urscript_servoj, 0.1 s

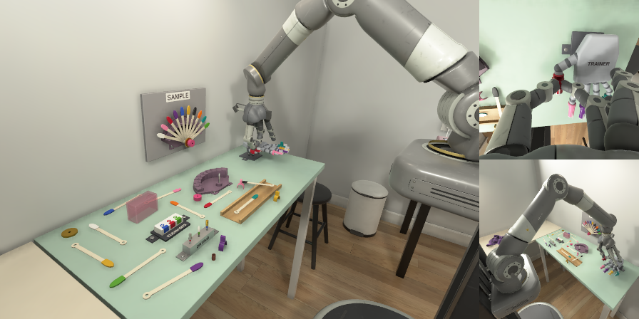R joints -19 47 -26 88 1 56 57, 681 -18 90, 3 -11 -99, 13 -98 12, 0, tips 0 -10 173, 30 101 174, 0 11 176, -30 107 171. Torso joints 757. Camera 63 788 423, 61 -70 -37, -74 -67 6
servoj([-0.3320, 0.8134, -0.4507, 1.5374, 0.0228, 0.9743, 1.0021])
rq_move(255)
set_thumb([0.000, -0.010, 0.173])
set_index([0.030, 0.101, 0.174])
set_middle([0.000, 0.011, 0.176])
set_ring([-0.030, 0.107, 0.171])
set_torso([0.757])

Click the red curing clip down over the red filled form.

servoj([-0.3293, 0.8056, -0.4499, 1.5367, 0.0195, 0.9880, 0.9939])
set_thumb([0.000, -0.010, 0.174])
set_index([0.030, 0.104, 0.173])
set_middle([0.000, 0.010, 0.176])
set_torso([0.756])
